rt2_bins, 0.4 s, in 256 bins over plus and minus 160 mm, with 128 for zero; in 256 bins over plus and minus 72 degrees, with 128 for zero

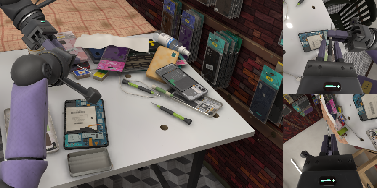R 429 38 166, 56 72 -41, -47 -13 -87, 7. L 409 65 177, 48 -69 -55, -56 -72 41, 22. Camera 300 -595 551, 35 73 -59, 92 -39 7

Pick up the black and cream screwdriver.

0 128 128 128 128 128 128 255 130 123 124 113 110 139 174
